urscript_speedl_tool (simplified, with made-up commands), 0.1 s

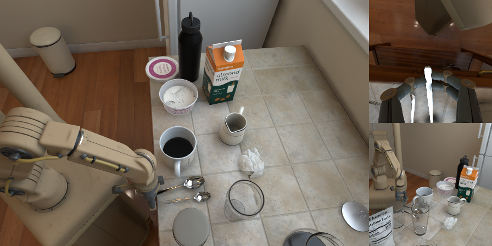R -92 683 188, 0 100 1, -25 -1 97, 7, tips 0 -14 108, 10 8 109, -10 7 109. Camera 680, 1 84 54, 100 -1 0

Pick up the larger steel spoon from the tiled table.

speedl(in_tool([0.033, 0.002, 0.011, 0.07, -0.04, 0.00]), a=5)
rq_move(245)
set_thumb([0.000, -0.018, 0.018])
set_index([0.000, 0.009, 0.010])
set_middle([0.000, 0.016, 0.009])
